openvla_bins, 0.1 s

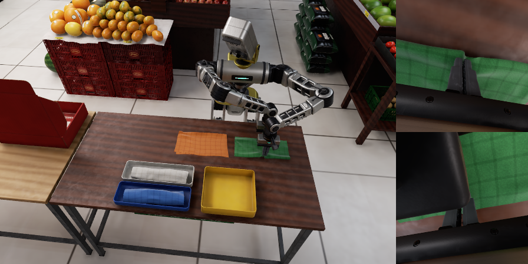R 377 48 1521, -2 79 62, -99 -7 7, 5. L 367 116 1458, -1 73 68, -99 -8 7, 2. Base. Camera 1159, 0 -69 -72

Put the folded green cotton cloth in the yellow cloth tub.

129 124 124 121 129 127 14 128 123 124 125 128 128 0 128 128 128
